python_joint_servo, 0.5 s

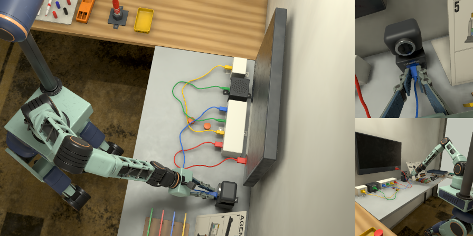R joints 22 48 36 110 5 -18 142, 680 145 58, 69 33 -65, 43 -90 0, 16. Torso joints 311. Base. Camera 734 -241 1721, -18 32 -93, 83 56 3
arm.servo_j([0.376, 0.840, 0.620, 1.921, 0.089, -0.306, 2.481])
arm.gripper.move(0.016)
torso.move(0.311)
base.move(0.000, 0.000, 0.000)

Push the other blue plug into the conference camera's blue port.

arm.servo_j([0.374, 0.840, 0.618, 1.918, 0.091, -0.301, 2.480])
arm.gripper.move(0.044)
